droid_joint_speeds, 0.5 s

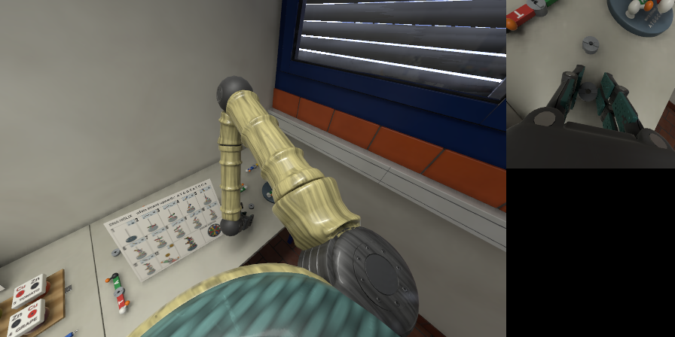R joints 107 18 11 131 -132 -67 11, 490 -354 31, 27 -58 -77, -91 -42 -1, 32. Torso joints 787. Base. Head -42 43. Camera 112 -56 840, 54 -49 -68, -67 -74 0

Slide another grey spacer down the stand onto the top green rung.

[0.15, 0.03, 0.01, 0.09, 0.10, 0.01, -0.05, 1.00, 0.000, 0.000, 0.000, 0.000, 0.00, 0.00]
